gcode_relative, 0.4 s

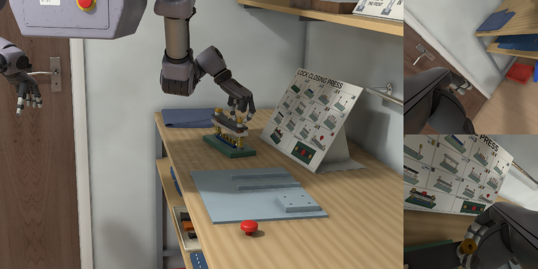R 544 -319 132, 0 0 -100, -13 -99 0, 22, tips 13 28 124, 22 65 125, 5 65 125, -12 43 56, -28 40 50. L 320 340 175, 0 0 -100, -100 0 0, 96, tips 15 12 123, 26 -105 124, 5 -106 125, -16 -106 122, -40 -102 103. Base. Camera -1298 -578 589, 94 20 -27, 21 -98 1

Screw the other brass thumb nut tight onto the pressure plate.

T1 G91 G1 X0.1 Y0.5 Z0.5 A-0.1 B0.1 C-16.8 S7.0
T1 M100 (thumb) 1.4 0.4 -0.1
